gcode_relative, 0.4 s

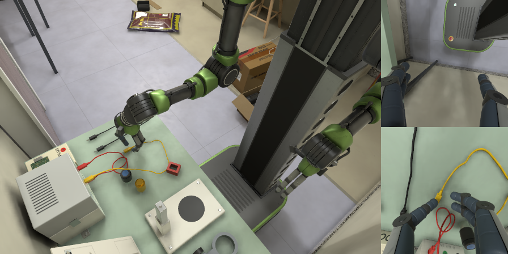R 472 -248 41, 7 7 -99, -50 86 3, 24, tips 0 -21 146, 12 20 147, -12 20 146. L 93 220 71, 20 0 -98, -98 0 -20, 126, tips 0 75 145, 12 -74 147, -12 -74 147. Base. Camera 624 283 873, -38 -46 -81, -81 59 4

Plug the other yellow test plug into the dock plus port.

T1 G91 G1 X3.5 Y-2.6 Z-0.4 A-0.2 B-0.3 C-8.1 S24.6
